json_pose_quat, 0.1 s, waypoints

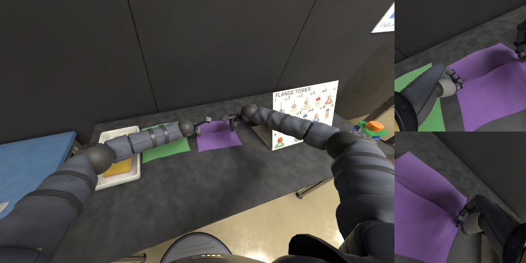R 650 -297 31, -2 -9 -100, 100 5 -2, 0, tips 15 39 123, 17 53 124, 6 45 62, -10 43 56, -22 41 51. L 627 -97 21, 0 -37 -93, -100 -5 2, 0, tips 16 -55 122, 16 -67 124, 6 -46 65, -10 -42 56, -22 -42 51. Base. Head -8 46. Camera 130 -11 581, 69 -10 -72, -14 -99 0
{"right": {"position": [0.650, -0.297, 0.031], "rotation": [0.024, 0.689, 0.723, -0.039], "gripper": 0.000, "thumb": [0.015, 0.039, 0.123], "index": [0.017, 0.053, 0.124], "middle": [0.006, 0.045, 0.062], "ring": [-0.010, 0.043, 0.056], "little": [-0.022, 0.041, 0.051]}, "left": {"position": [0.627, -0.097, 0.021], "rotation": [0.140, 0.712, -0.676, 0.129], "gripper": 0.000, "thumb": [0.016, -0.055, 0.122], "index": [0.016, -0.067, 0.124], "middle": [0.006, -0.046, 0.065], "ring": [-0.010, -0.042, 0.056], "little": [-0.022, -0.042, 0.051]}, "base": [0.000, 0.000, 0.000], "head": [-0.141, 0.802]}

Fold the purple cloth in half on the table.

{"right": {"position": [0.649, -0.296, 0.044], "rotation": [0.023, 0.690, 0.723, -0.040], "thumb": [0.017, 0.051, 0.119], "index": [0.019, 0.043, 0.119]}, "left": {"position": [0.627, -0.098, 0.039], "rotation": [0.140, 0.712, -0.676, 0.128], "gripper": 0.001, "thumb": [0.016, -0.057, 0.121], "index": [0.016, -0.062, 0.124], "middle": [0.006, -0.046, 0.064], "ring": [-0.011, -0.043, 0.056], "little": [-0.021, -0.041, 0.052]}, "head": [-0.129, 0.801]}
